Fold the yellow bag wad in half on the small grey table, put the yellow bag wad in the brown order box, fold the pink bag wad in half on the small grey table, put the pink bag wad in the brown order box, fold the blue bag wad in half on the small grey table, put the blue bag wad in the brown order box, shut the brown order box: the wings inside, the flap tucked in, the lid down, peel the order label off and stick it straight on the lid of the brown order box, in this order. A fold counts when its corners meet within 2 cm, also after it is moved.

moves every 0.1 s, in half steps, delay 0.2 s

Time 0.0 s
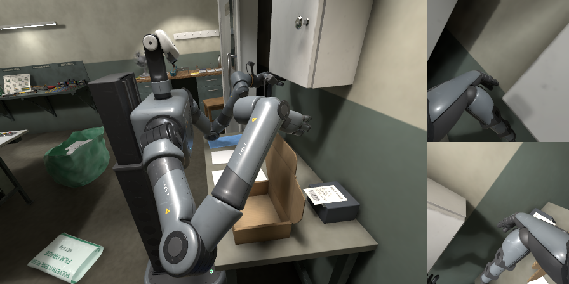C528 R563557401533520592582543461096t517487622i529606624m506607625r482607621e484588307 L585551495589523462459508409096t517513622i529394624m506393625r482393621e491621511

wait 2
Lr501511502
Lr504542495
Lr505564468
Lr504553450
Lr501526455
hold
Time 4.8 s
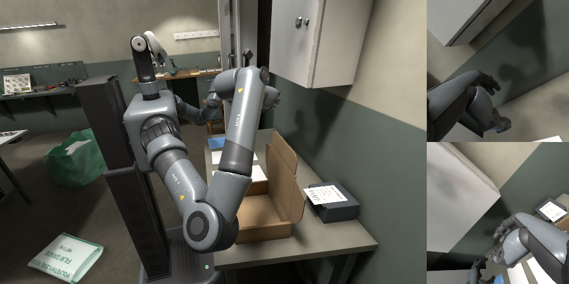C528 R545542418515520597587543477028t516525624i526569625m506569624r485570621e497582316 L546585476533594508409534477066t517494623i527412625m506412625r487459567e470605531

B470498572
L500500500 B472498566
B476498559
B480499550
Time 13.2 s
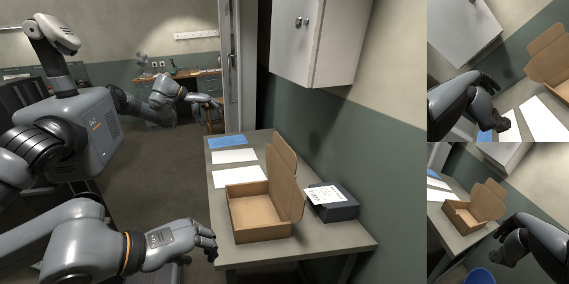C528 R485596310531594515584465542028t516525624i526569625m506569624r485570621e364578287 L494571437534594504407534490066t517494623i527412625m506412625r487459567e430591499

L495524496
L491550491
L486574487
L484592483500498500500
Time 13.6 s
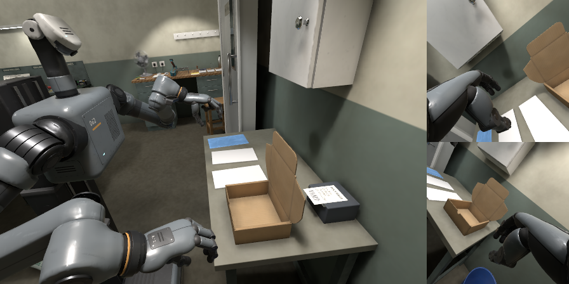C528 R485597310531594515584466543028t516525624i526569625m506569624r485570621e364578287 L494573436534594503407534490066t517494623i527412625m506412625r487459567e429592499

L484600483
L483600484e450520513
L482598483e456516512
L484594483500500500500e462516505
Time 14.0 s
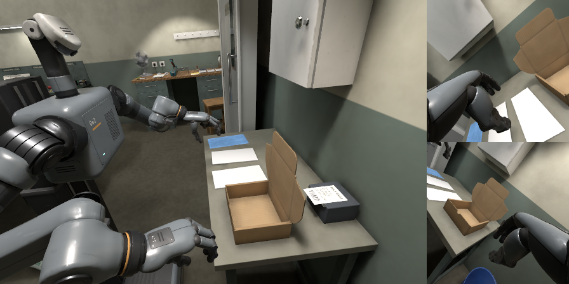C528 R485596310531594516584466543028t516525624i526569625m506569624r485570621e364578287 L491592433534594504407534489066t517494623i527412625m506412625r487459567e418598502

L488576486e469514501
L490554490e478510498
L494528497e488504499
L497508499
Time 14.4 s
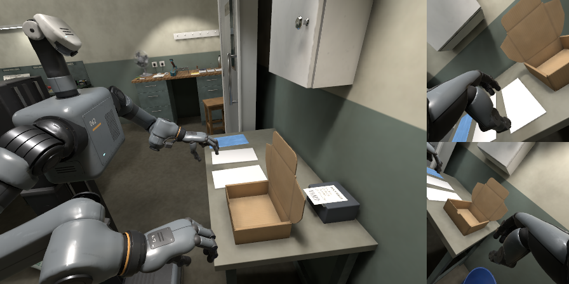C528 R485596310531594516584466543028t516525624i526569625m506569624r485570621e364579287 L487612430534594504407534489066t517494623i527412625m506412625r487459567e410601503

hold
hold
L504520498t500501500i500499500m500499500
L505542497
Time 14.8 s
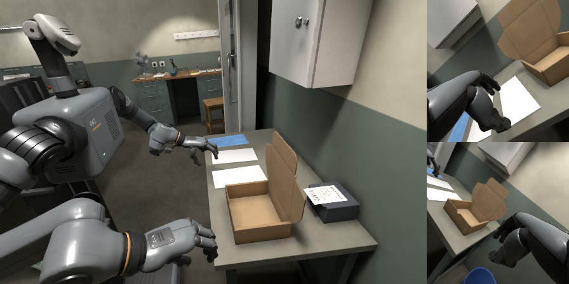C528 R485596310531594515584466543028t516525624i526569625m506569624r485570621e364579287 L486616429534594504407534489066t517494623i527412625m506412625r487459567e408602503

L505558497
L505568497e487504500
L506574494e490504498
L506570494500502500500
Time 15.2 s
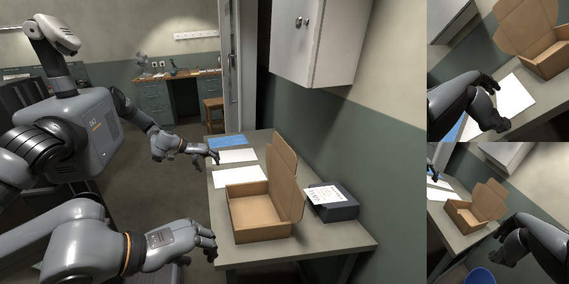C528 R485596310531594516584466543028t516525624i526569625m506569624r485570621e364579287 L487624428534594504407534489067t517495623i527411625m506411625r487459567e406603502

L504556495
L502542499
L500530500
L500524500
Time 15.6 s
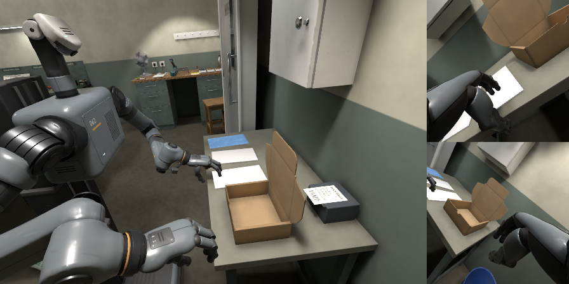C528 R485596310531594515584466543028t516525624i526569625m506569624r485570621e364578287 L489640427534594504407534490067t517495623i527411625m506411625r487459567e404604501

L500514500
hold
hold
L500506500
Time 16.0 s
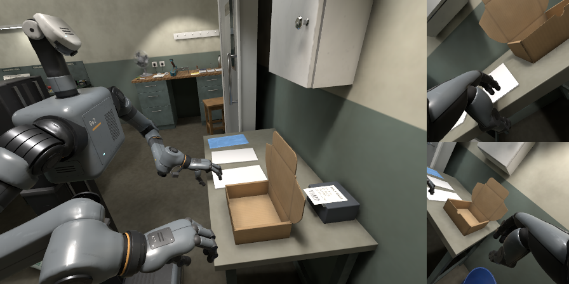C528 R485596310531594516584466543028t516525624i526569625m506569624r485570621e364578287 L489644427534594504407534490068t517495623i527411625m506411625r487459567e403605501

L500508500
L500508500
hold
Lm500502500
Li500502500
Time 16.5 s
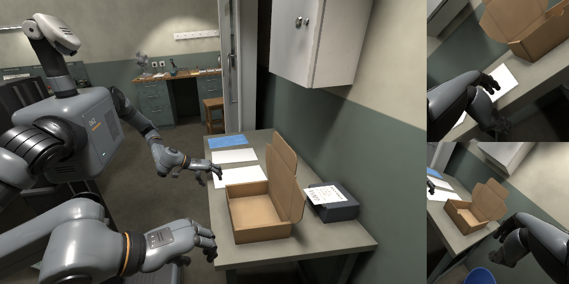C528 R485596310531594516584465543028t516525624i526569625m506569624r485570621e364578287 L489644427535594504407535490069t517495623i527410625m506410624r487459567e403605501

R501500502 Lt500498501i500503500m500503501
L496504502t500495500i500501500m500502500
L491500500t500491500i500503500m500504500r500500498
L485500501499502503500t500497500i500505500m500505500r500501500
R500500500 L480500501t500497500m500505500e493494513
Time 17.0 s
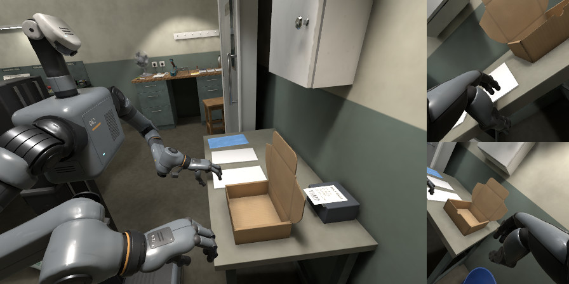C528 R485596310531594516584465543028t516525624i526569625m506569624r485570621e364578287 L488644427535594504407535490065t517492624i527411625m506410624r487459567e402605501

L477500499500502500500i500505500m500505500r500500501
L475500500500504500500t500496500i500505500m500505500
L475500500i500505500m500505500
L479500500501502502500t500496500i500505500m500505500
